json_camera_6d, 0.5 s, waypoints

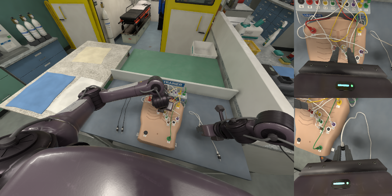R 288 167 529, -15 28 95, 98 -5 17, 12. L 113 60 643, 25 24 94, 92 24 -31, 26. Base. Camera 719, 0 -60 -80
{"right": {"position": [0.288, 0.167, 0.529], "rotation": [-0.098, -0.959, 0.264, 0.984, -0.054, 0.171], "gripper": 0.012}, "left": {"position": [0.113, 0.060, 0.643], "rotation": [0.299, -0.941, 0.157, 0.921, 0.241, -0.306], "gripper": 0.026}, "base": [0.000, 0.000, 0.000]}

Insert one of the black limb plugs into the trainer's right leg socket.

{"right": {"position": [0.202, 0.121, 0.582], "rotation": [-0.178, -0.968, -0.179, 0.954, -0.214, 0.209], "gripper": 0.000}, "left": {"position": [-0.011, 0.106, 0.643], "rotation": [0.223, -0.808, 0.546, 0.968, 0.117, -0.223], "gripper": 0.026}, "base": [0.000, 0.000, 0.000]}
